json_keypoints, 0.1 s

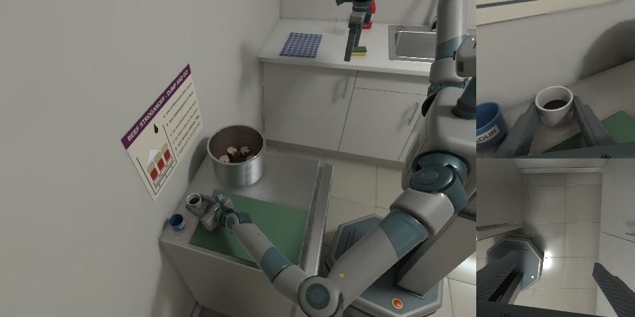R 450 -354 343, 0 0 -100, 0 -100 0, 128. L 809 428 20, 91 -20 -36, -21 -98 0, 56. Base. Camera 283 869 939, 38 -57 -73, -88 -47 -9
{"right": {"points": [450.2, -353.9, 463.0, 450.2, -279.9, 343.0, 449.9, -427.9, 343.0]}, "left": {"points": [699.3, 451.9, 63.4, 800.8, 391.4, 20.2, 816.7, 465.4, 20.2]}, "base": [0.0, 0.0, 0.000]}

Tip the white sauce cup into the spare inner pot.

{"right": {"points": [450.3, -353.8, 463.0, 450.4, -279.8, 343.0, 450.1, -427.8, 342.9]}, "left": {"points": [699.3, 452.6, 73.0, 801.3, 394.1, 29.8, 816.4, 464.1, 29.9]}, "base": [0.1, -0.1, 0.000]}
